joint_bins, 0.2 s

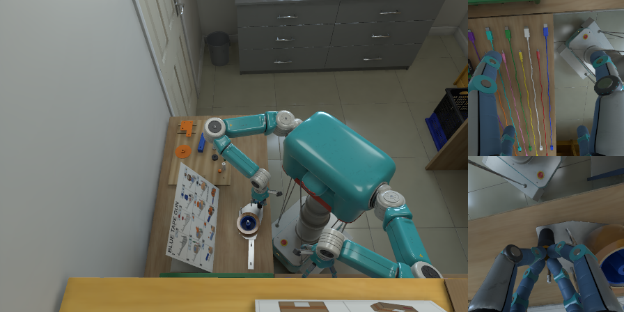R joints 90 54 -91 135 85 -73 109, 299 -157 77, -1 0 -100, 99 -17 -1, 6, tips 0 -9 121, 11 0 122, 0 10 122, -10 0 122. L joints 100 70 -65 112 -65 101 -23, 390 234 305, 0 0 -100, 0 -100 0, 126, tips 0 73 123, 73 0 123, 0 -73 123, -73 0 123. Torso joints 404. Camera 773 310 1476, -33 -44 -83, -75 66 -5

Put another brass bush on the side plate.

126 126 127 127 125 129 129 0 128 128 128 128 128 128 128 128 128 128 128 128 128 128 128 128 128 128 128 255 128 128 128 128 128 128 128 128 128 128 128 128 128
